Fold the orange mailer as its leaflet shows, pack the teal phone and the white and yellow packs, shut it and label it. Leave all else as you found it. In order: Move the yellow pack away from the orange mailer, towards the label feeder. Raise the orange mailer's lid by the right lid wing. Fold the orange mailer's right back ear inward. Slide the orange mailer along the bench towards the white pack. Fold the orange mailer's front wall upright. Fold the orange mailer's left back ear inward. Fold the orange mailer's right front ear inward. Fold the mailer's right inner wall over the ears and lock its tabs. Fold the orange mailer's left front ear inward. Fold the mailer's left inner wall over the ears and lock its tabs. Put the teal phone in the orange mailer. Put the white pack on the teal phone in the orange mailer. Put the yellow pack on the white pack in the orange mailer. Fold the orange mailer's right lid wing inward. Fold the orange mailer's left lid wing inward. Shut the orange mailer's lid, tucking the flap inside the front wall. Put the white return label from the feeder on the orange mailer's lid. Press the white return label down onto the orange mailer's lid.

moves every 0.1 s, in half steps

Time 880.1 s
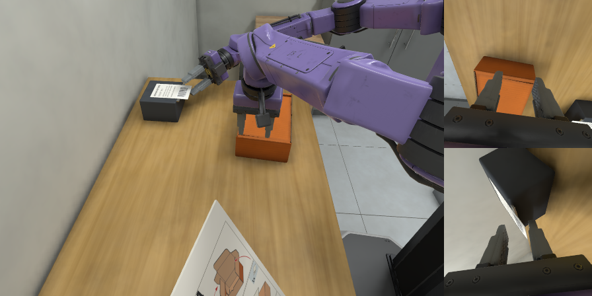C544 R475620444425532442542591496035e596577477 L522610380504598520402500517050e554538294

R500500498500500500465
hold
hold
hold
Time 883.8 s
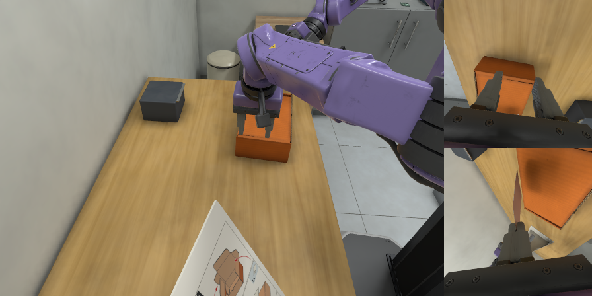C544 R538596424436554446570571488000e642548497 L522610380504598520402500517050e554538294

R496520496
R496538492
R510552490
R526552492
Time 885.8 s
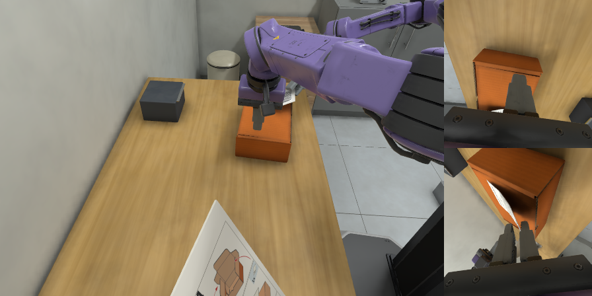C544 R551613430437556446572569487012e663576493 L525612390502599515402499517000e553537306

R464508552508506440540 L534528614484500506500e519514632
R458512550508508434540 L532528612484500506500e529526634
R462514550508508434528 L534530612486500506500e539538636
R464516546508508436500 L534532608488500506500e549546630
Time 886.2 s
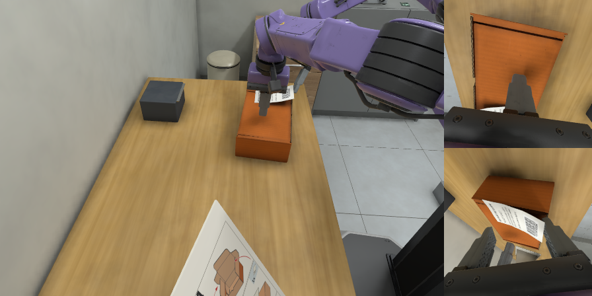C544 R545615440461578451592537486080e641551498 L531618410499600504402498518000e558542331

R468522542508508436500 L524524576492500506500e538540592
R470526534508508440500 L512514538e522520546
R478520518506506458500
R488512502504502478500
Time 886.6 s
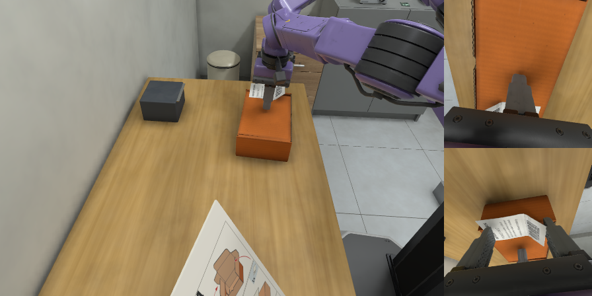C544 R540620446490589456598502483080e619537491 L534621420497600500402497518000e563546343

L500498498
R500502500500500500500
R500500502
hold
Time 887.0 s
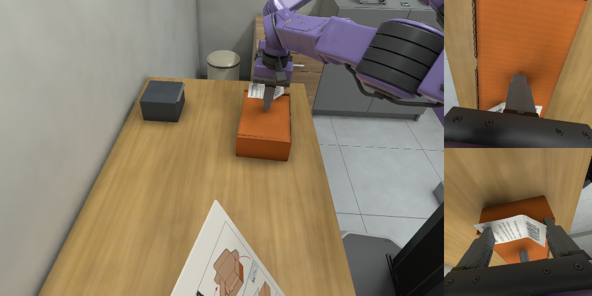C544 R539620446493590457598499483080e617536490 L534621420496600501402496518000e563546343

R500500500
R500500500500500504500 L498500498502500500500
R500494500496496522500 L488498484516496496500
R500484500492492546497 L478496468534494494500
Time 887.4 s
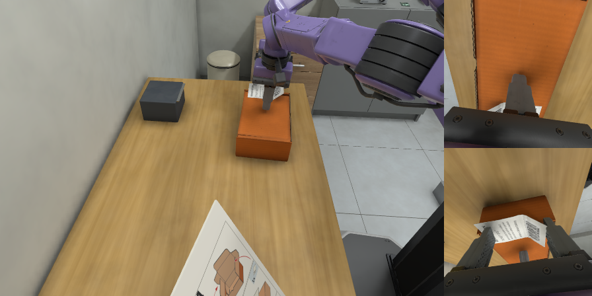C544 R539620446489589456599503483080e619537491 L534621420497600503402497517000e562546341

R506478500490492562497 L474498448532494494500
R512478496490492568487 L484504440
R518482494490492568500 L492510454
R522490496492492566481 L498514478e492506474
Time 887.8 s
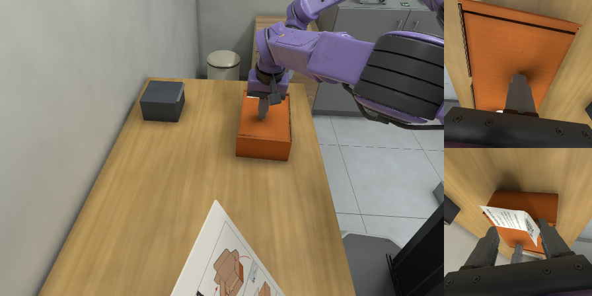C544 R541616446459576450590541487064e641551498 L530621410499598518401497514000e555543325

R524498498492492562500 L498514496500500500500
R526504496494492556483e604610474 L500512500
R524510496496494538500e574576474
R522516496498496520472
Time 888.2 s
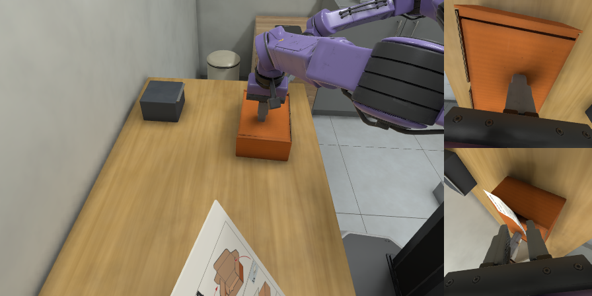C544 R545616445438556445572569489028e660572495 L530623410499598518401496514000e555544324

R514514498
R508510498
hold
R500500498
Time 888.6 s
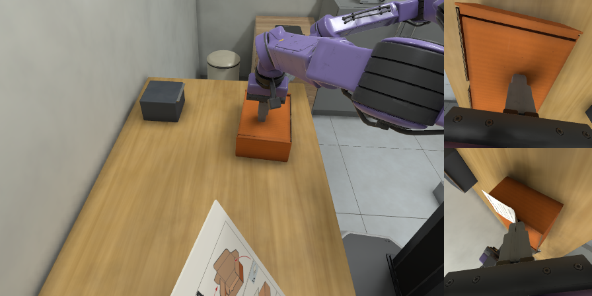C544 R547618445436554444569571490000e663575493 L530623410499598517401497514000e555544324

R498492498
R494484500
R490476500
R486470500
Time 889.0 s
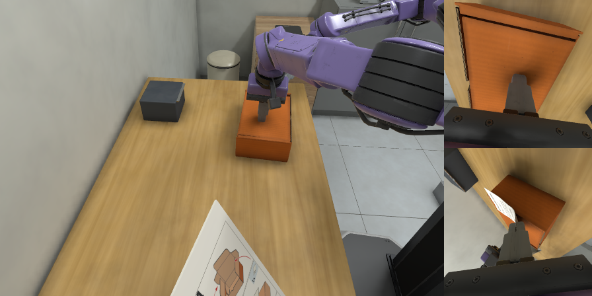C544 R547616445437554444570571490000e662574493 L530623410499598517401497514000e555544324

R488474500
hold
hold
hold
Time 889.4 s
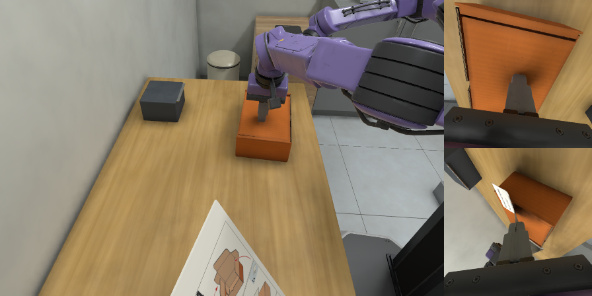C544 R545613445437554444570571490000e661573494 L530623410499598517401497514000e555544324

hold
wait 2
R498500498
hold
hold
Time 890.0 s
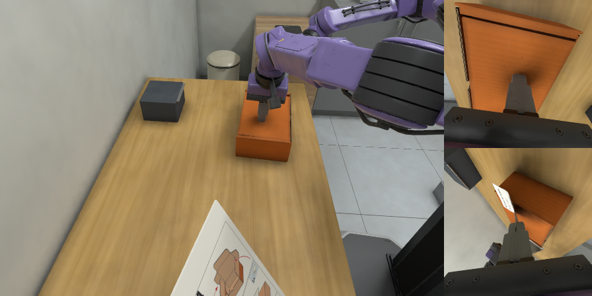C544 R545613445437554444570571490000e661573494 L530623410499598517401497514000e555544324

R488480500
R480458502500502500500
R476440502
R478438500 L500504498
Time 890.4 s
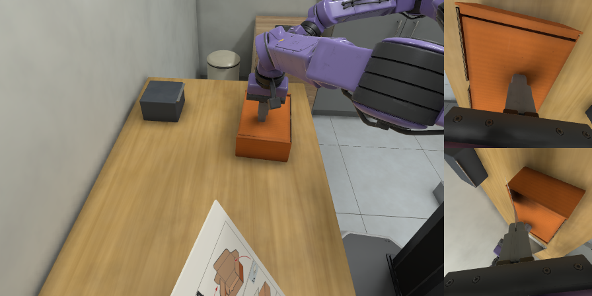C544 R542605446436554445570571489000e659570495 L530623410499598517401497514000e555544324

R480442490 L504494484
R482450476 L508484470
R482464448 L502476462498500500500
R480480424 L496474464496502500500
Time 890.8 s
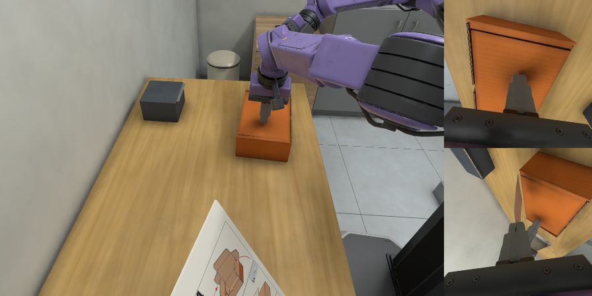C544 R539597440436554445570571489000e654565497 L530620405499599517401496514000e554541319

R480496412 L492480474494502500500
R480508416 L494486484494500500500
R486518436 L496492492494500500500
R494524458 L500492496494500502500
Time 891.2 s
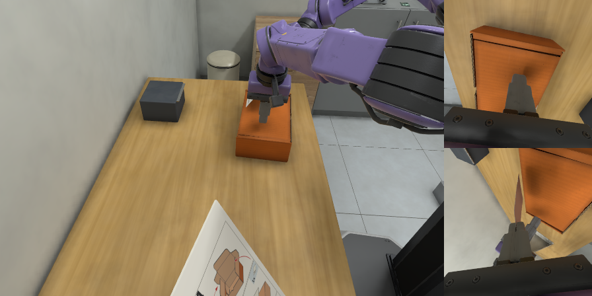C544 R535599426437554445570571489000e642553498 L529618402499599514401497515000e555539318

R502532480 L502494502
R506534492 L502496504494500502500
R518540496 L502498508494500500500
R530544496 L502498510494500500500
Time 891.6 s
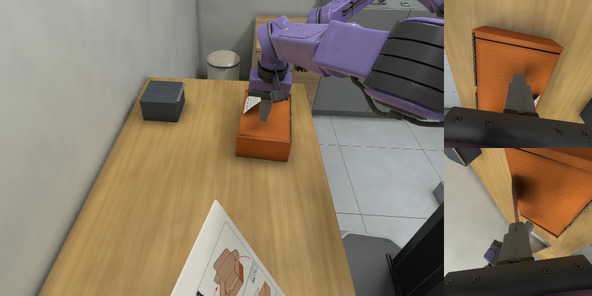C544 R537605424436554445570571489000e640552498 L530617403498599510401497515000e555538320

R534548494 L502498512494500500500
R532552496 L504498514
R528558496 L502500518494500502500
R524558496 L502504526494500502500
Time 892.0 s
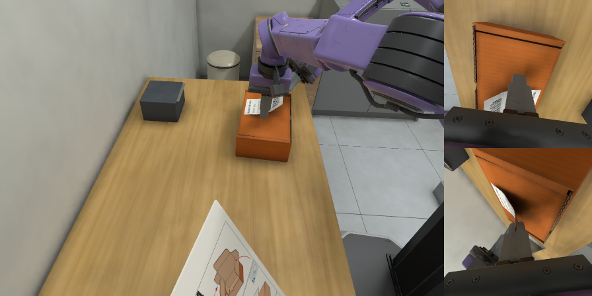C544 R542615424436554445570571489000e643556498 L530617406498600507401497515000e557538325

R516540498 L506508546492500502500e514524558
L510514566492500502500
L512522572492500502500
L512528564494500502500
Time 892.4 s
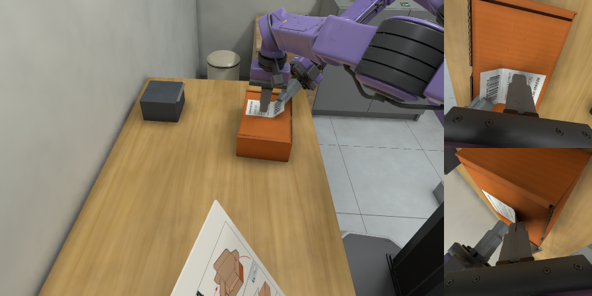C544 R544618423436554445570571489000e642556498 L532620417497600501401497515000e560543337

L508520540
R500500498 L504510518
hold
hold
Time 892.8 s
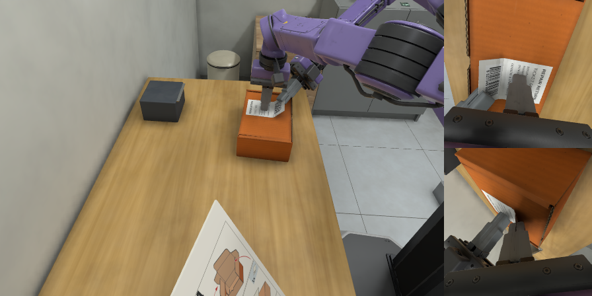C544 R544618424436554445570571489000e642556498 L533622420497600501401497516000e563547344

hold
L498506500
L498512500
L500514500
R500500498500500500513 L500512500
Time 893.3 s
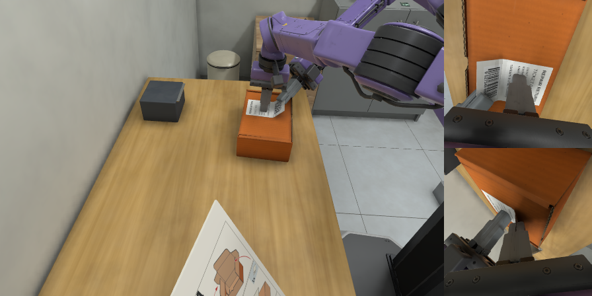C544 R544619424436554445570571489000e642556498 L532623420496600501401496516000e563548344

L500512500
hold
R500500502
hold
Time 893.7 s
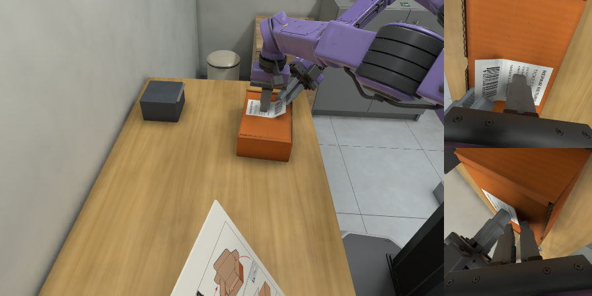C544 R544618423436554445570571489013e642556498 L532623420496600501401496516000e563548344

hold
hold
hold
hold
R496502502
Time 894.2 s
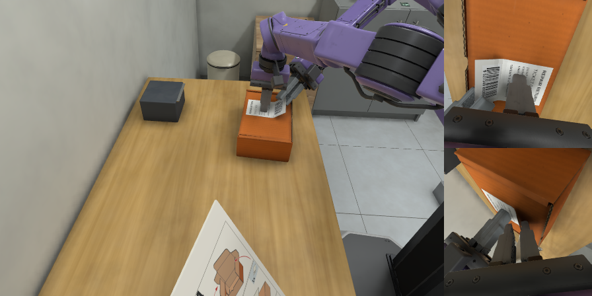C544 R544618423436554445570571489013e642556498 L532623420496600501401496516000e563548344

hold
hold
hold
R512498512500500498500
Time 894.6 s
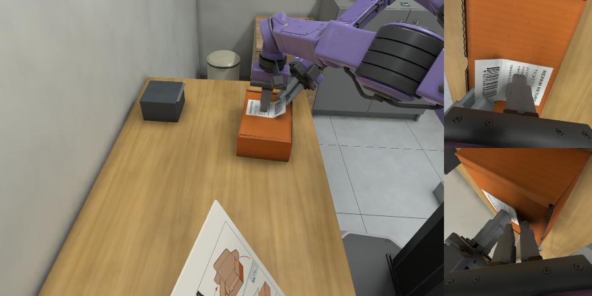C544 R544618424436554445570571489013e642556498 L532623420496600501401496516000e563548344

R528496524
R540492538498500496500
R542490550498500490500
R528486566500502474500
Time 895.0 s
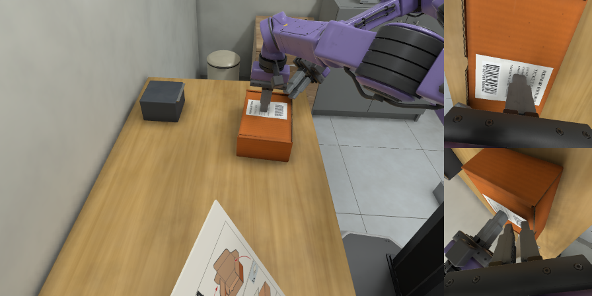C544 R551617431438556445572568488013e658568496 L532623420496600501401496516000e563548344

R510486576502504456500
R480492568506506444500
R454504550510506438540
R436512536512506436540
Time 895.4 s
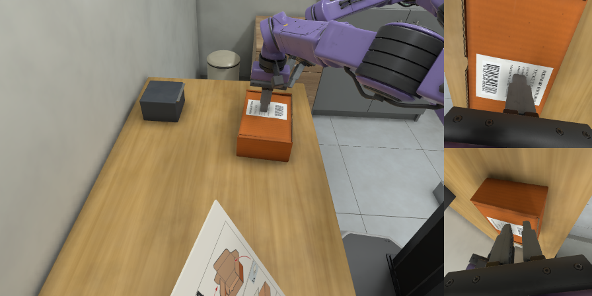C544 R548616442459576449590541488034e651562497 L532623420496600501401496515000e563548344

R434516530512506434540
R444520524512506436531
R456520518512506440500
R472518508508504460500
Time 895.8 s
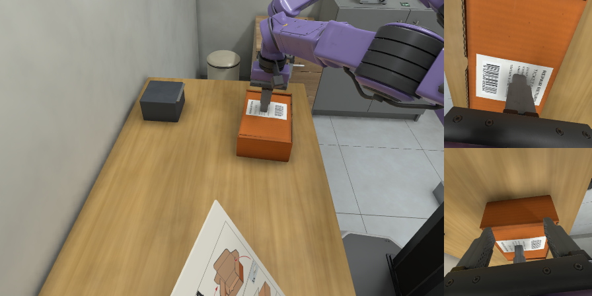C544 R539620446490589456599504486080e622541493 L532623420496600501401496515000e563548344

R486512502
R496508500
hold
R498502500
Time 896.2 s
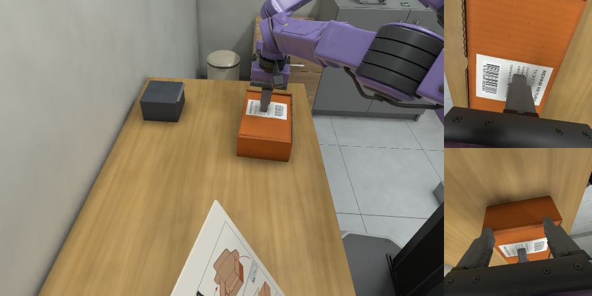C544 R538621446494590457599500485080e616539490 L532623420496600501401496515000e563548344

R498502500
hold
R500504500
R506512498500502500500 L500508500
R510520496 L500508502
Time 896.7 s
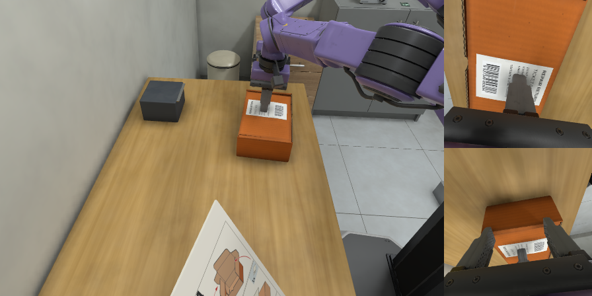C544 R538621446493590457599500485080e616539490 L532623420496600501401496515000e563548344

R510522496 L500506502
R504520498 L502506502498502500540
L506506500
R500512500 L512504500500500500540
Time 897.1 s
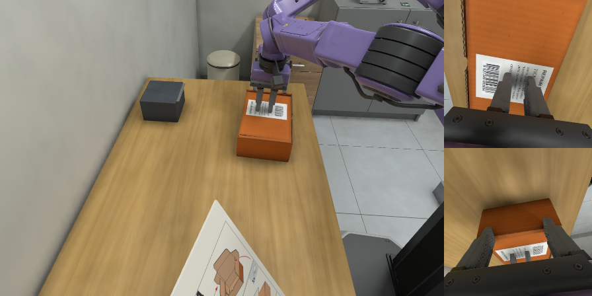C544 R539624445493590456599500484080e616540491 L533623420496600501401496516038e564548344

L512504498500500500540
L506504500500500500540
L500504500500500500518
L498504500
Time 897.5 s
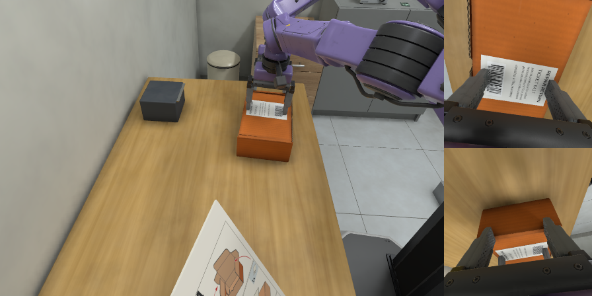C544 R539624445493590456599500484080e616540491 L534623420496600501401496516094e563547344

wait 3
L500506500
L500508500
hold
R500510500 L498506500
R500504502 L498492500
R500496504 L498476494500500500500
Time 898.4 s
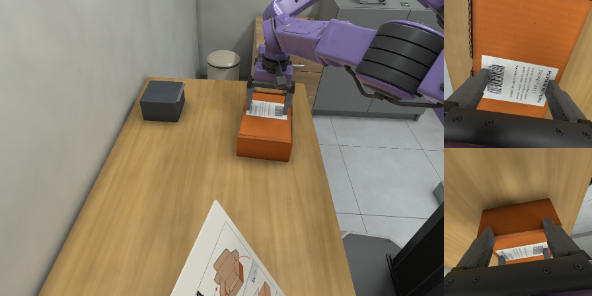C544 R539624445493590456599500484080e616540491 L534623420497600501401497516094e563547343

R502480508 L494460458504496502500e476456442
R504460514502502500514 L490452416510490502500e460436392
R512440536508512500500 L490452384514486502500e457428358
R520426558516522500500 L491450374516486500500e471432350
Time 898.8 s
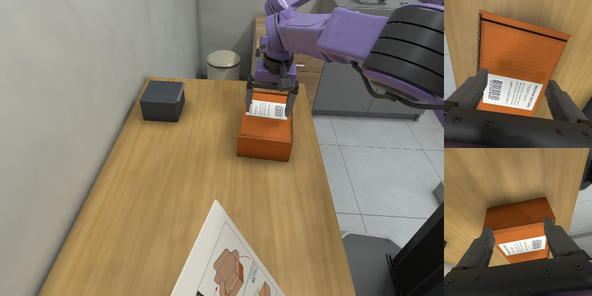C544 R540616450491591459598501480080e620539492 L532615406495600507401494510094e558537328

R524418578520530500500 L493452374516486500500e487442350
R526422582520530502500 L491454378516486500500e499454352
R518446558514522500500 L492454378514486500500e511464354
R510474528 L490456382514486500500e521474364
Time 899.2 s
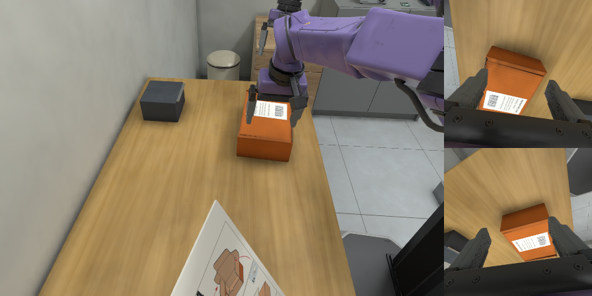C544 R544604462484594470594504465094e633538495 L531606384493598516400493501094e557528301

R502494506 L494472416e520488406
L496488458
hold
hold
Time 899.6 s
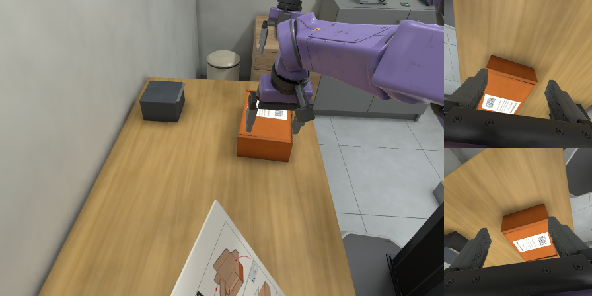C544 R544604462485595471593504464094e634538495 L530604376493598519400493497094e559526289

hold
hold
hold
hold
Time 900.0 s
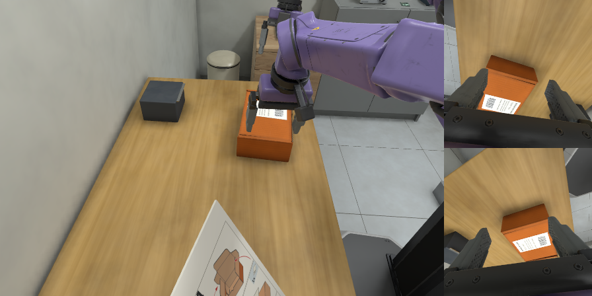C544 R544604462485595471593504464094e634538495 L530604376493598519400493497094e559526289

hold
R502500500
hold
hold
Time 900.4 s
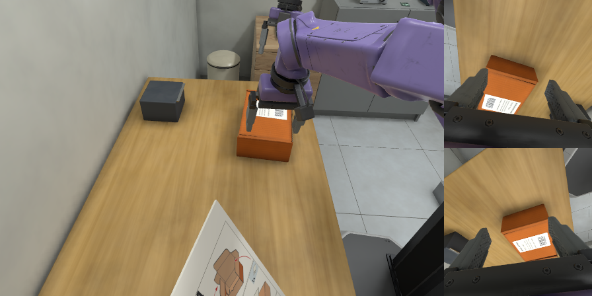C544 R545604462485595471593504465094e634538495 L530604376493598519400493498094e559526289

hold
hold
hold
hold
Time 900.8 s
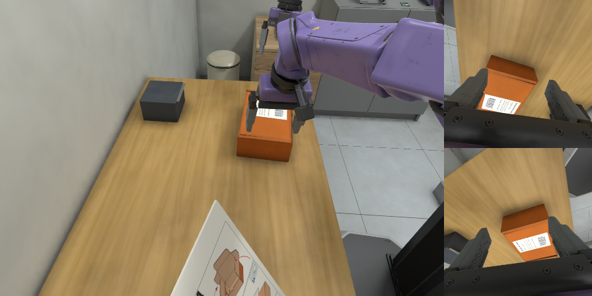C544 R545604462485595471593504465094e634538495 L530604376493598519400493498094e559526289

hold
hold
hold
hold
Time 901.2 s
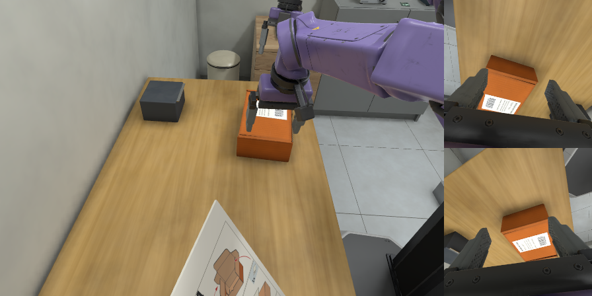C544 R545604462485595471593504464094e634538495 L530604376493598519400493498094e559526289

done
